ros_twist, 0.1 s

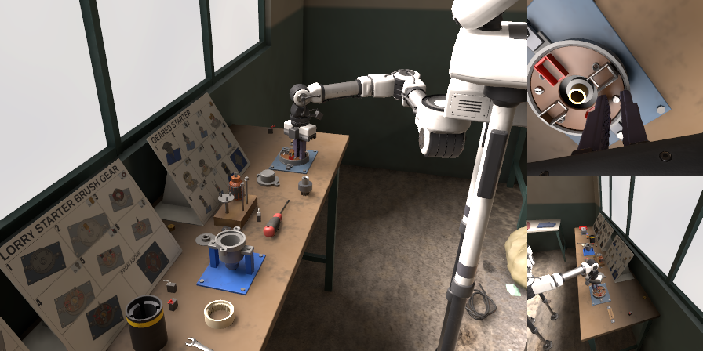R 715 -162 41, 0 0 -100, -95 33 0, 13. Base. Camera 187 1330 793, 36 -81 -47, -92 -40 -3

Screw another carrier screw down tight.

twist: {linear: {x: -0.001, y: 0.001, z: -0.004}, angular: {x: 0.00, y: -0.01, z: 2.22}}
gripper: {position: 0.013}
cmd_vel: {linear: {x: 0.000, y: 0.000}, angular: {z: 0.00}}
